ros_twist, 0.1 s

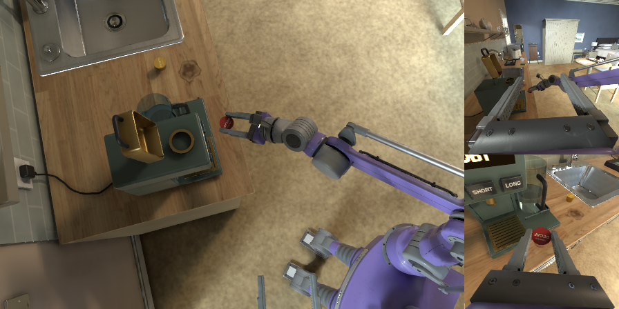R 623 -208 114, 82 14 -56, 17 -99 1, 40. L 330 72 433, 54 -84 -7, -83 -54 9, 80. Camera 463 30 1078, 10 -17 -98, -87 -50 0

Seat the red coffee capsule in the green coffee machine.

right_twist: {linear: {x: -0.029, y: 0.028, z: 0.224}, angular: {x: 0.00, y: 0.00, z: 0.12}}
right_gripper: {position: 0.035}
left_twist: {linear: {x: 0.000, y: 0.000, z: 0.000}, angular: {x: 0.00, y: 0.00, z: 0.00}}
left_gripper: {position: 0.080}
